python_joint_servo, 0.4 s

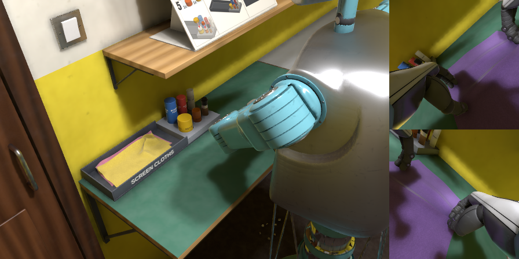R joints 53 85 -94 123 9 -36 85, 368 -369 14, 2 5 -100, 100 -2 2, 4, tips 17 42 120, 21 58 123, 4 64 124. L joints 53 -16 -91 77 8 -89 93, 378 -177 16, 3 -6 -100, -100 2 -3, 50, tips 15 -9 124, 21 -73 125, 4 -75 125. Torso joints 336. Base. Camera -217 738 813, 57 -57 -60, -75 -66 -9
right.servo_j([0.930, 1.492, -1.633, 2.144, 0.165, -0.625, 1.489])
right.gripper.move(0.004)
right.move_thumb(0.017, 0.042, 0.120)
right.move_index(0.021, 0.058, 0.123)
right.move_middle(0.004, 0.064, 0.124)
left.servo_j([0.917, -0.278, -1.597, 1.342, 0.139, -1.560, 1.622])
left.gripper.move(0.050)
left.move_thumb(0.015, -0.009, 0.124)
left.move_index(0.021, -0.073, 0.125)
left.move_middle(0.004, -0.075, 0.125)
torso.move(0.336)
base.move(0.000, 0.000, 0.000)

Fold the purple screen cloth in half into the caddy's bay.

right.servo_j([0.929, 1.491, -1.635, 2.142, 0.166, -0.624, 1.490])
right.gripper.move(0.000)
right.move_thumb(0.016, 0.046, 0.120)
right.move_index(0.021, 0.053, 0.122)
right.move_middle(0.004, 0.058, 0.123)
left.servo_j([0.918, -0.274, -1.600, 1.333, 0.129, -1.545, 1.624])
left.gripper.move(0.011)
left.move_thumb(0.017, -0.039, 0.120)
left.move_index(0.021, -0.058, 0.122)
left.move_middle(0.004, -0.067, 0.123)
